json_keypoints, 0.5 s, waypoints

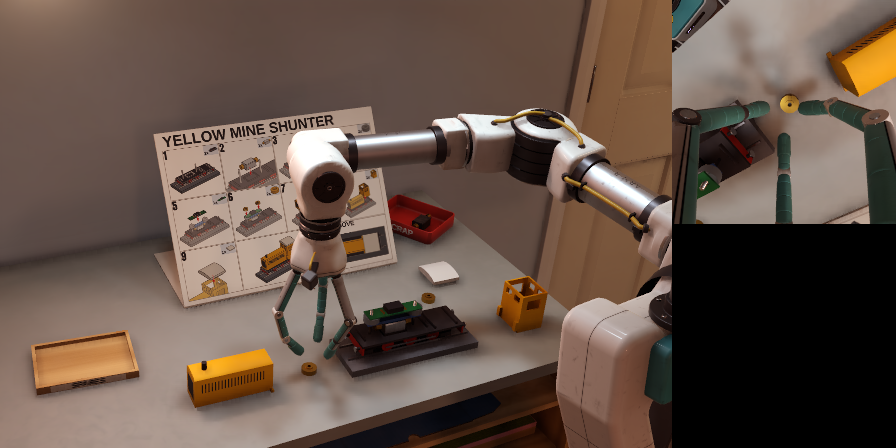R 507 154 48, -1 -1 -100, 95 32 -1, 36, tips 0 -24 200, 21 12 199, -21 12 199. Camera -419 768 878, 72 -50 -48, -54 -84 5
{"arm": {"points": [508.5, 154.8, 168.1, 481.0, 145.2, 48.4, 533.7, 163.1, 47.8], "thumb": [0.0, -24.5, 199.8], "index": [20.9, 12.5, 199.3], "middle": [-20.8, 12.1, 199.1]}}

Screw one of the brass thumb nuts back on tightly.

{"arm": {"points": [508.9, 162.3, 131.5, 482.2, 152.6, 11.6, 534.6, 171.9, 11.4], "thumb": [0.0, -24.6, 199.7], "index": [21.0, 12.4, 199.2], "middle": [-20.2, 12.1, 199.1]}}
